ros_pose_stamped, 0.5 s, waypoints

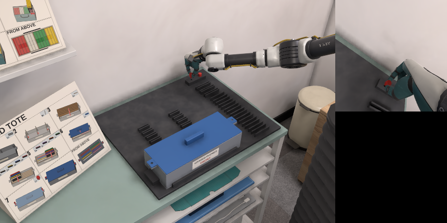R 378 -736 72, 2 -6 -100, 36 -93 6, 4, tips 15 32 124, 16 58 125, 7 44 64, -9 41 58, -21 40 52. Base. Camera 839 608 1106, -19 -72 -67, -97 26 -1
pose: {position: {x: 0.3784, y: -0.7363, z: 0.0719}, orientation: {x: 0.983, y: 0.181, z: 0.005, w: 0.031}}
gripper: {position: 0.0040}
thumb: {thumb_x: 0.0151, thumb_y: 0.0321, thumb_z: 0.1239}
index: {index_x: 0.0158, index_y: 0.0581, index_z: 0.1253}
middle: {middle_x: 0.0066, middle_y: 0.0441, middle_z: 0.0640}
ring: {ring_x: -0.0095, ring_y: 0.0406, ring_z: 0.0576}
little: {little_x: -0.0213, little_y: 0.0401, little_z: 0.0519}
base: {forward: 0.0000, left: 0.0000, turn_left: 0.000}

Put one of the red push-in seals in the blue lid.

pose: {position: {x: 0.4469, y: -0.6416, z: 0.0994}, orientation: {x: 0.951, y: 0.309, z: 0.010, w: 0.030}}
gripper: {position: 0.0000}
thumb: {thumb_x: 0.0173, thumb_y: 0.0507, thumb_z: 0.1172}
index: {index_x: 0.0188, index_y: 0.0404, index_z: 0.1177}
middle: {middle_x: 0.0066, middle_y: 0.0450, middle_z: 0.0634}
ring: {ring_x: -0.0106, ring_y: 0.0428, ring_z: 0.0564}
little: {little_x: -0.0213, little_y: 0.0412, little_z: 0.0514}
base: {forward: 0.0001, left: 0.0000, turn_left: 0.000}
